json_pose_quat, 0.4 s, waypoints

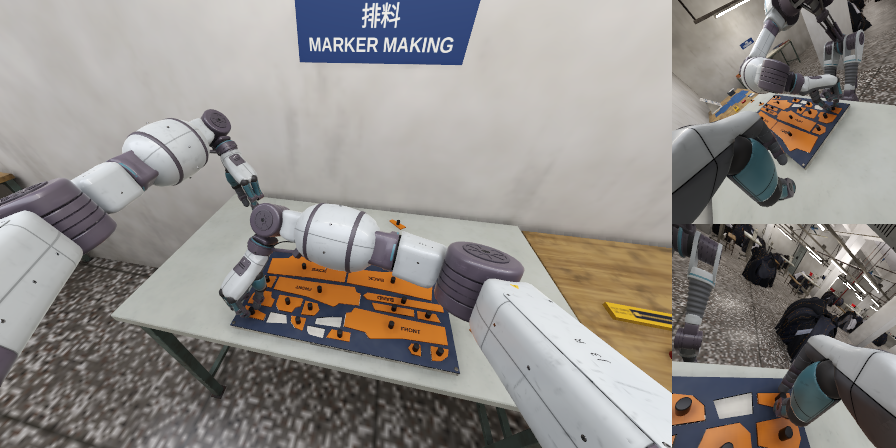R 502 309 42, -5 4 -100, -84 53 7, 2, tips 21 40 154, 24 71 156, 9 55 81. L 785 423 175, -4 -6 -100, 43 90 -7, 13, tips 21 -35 154, 23 -81 155, 9 -54 92. Base. Camera 219 17 604, 76 15 -63, 20 -98 0
{"right": {"position": [0.502, 0.309, 0.042], "rotation": [0.012, 0.482, -0.875, -0.031], "gripper": 0.002, "thumb": [0.021, 0.040, 0.154], "index": [0.024, 0.071, 0.156], "middle": [0.009, 0.055, 0.081]}, "left": {"position": [0.785, 0.423, 0.175], "rotation": [0.011, -0.219, -0.975, 0.036], "gripper": 0.013, "thumb": [0.021, -0.035, 0.154], "index": [0.023, -0.081, 0.155], "middle": [0.009, -0.054, 0.092]}, "base": [0.000, 0.000, 0.000]}

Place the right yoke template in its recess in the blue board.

{"right": {"gripper": 0.012, "thumb": [0.021, 0.032, 0.154], "index": [0.023, 0.080, 0.155], "middle": [0.009, 0.055, 0.084]}, "left": {"middle": [0.008, -0.054, 0.092]}}
